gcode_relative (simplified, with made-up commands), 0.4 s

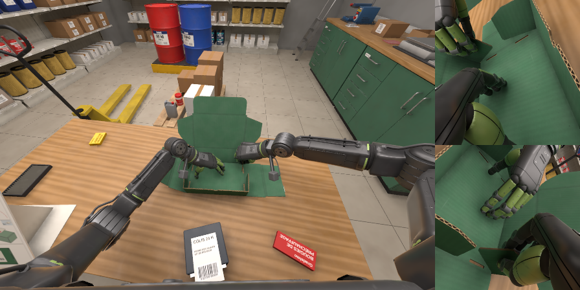R 494 -122 861, 31 -3 -95, 21 98 4, 0, tips 16 40 123, 20 52 125, 6 53 125, -13 53 122, -28 50 109. L 459 29 815, 0 -2 -100, -15 99 -2, 96, tips 16 9 123, 21 -106 124, 4 -107 125, -13 -107 122, -28 -104 102. Base. Head -1 48. Camera 101 -2 1412, 67 -1 -74, -2 -100 0

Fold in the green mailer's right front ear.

T1 G91 G1 X-16.1 Y5.2 Z-13.1 A0.7 B-11.6 C-1.9 S0.0
T1 M100 (little) 1.9 -0.7 -0.9
T2 G91 G1 X-0.1 Y-0.4 Z0.1
T2 M100 (middle) -0.5 1.2 0.7
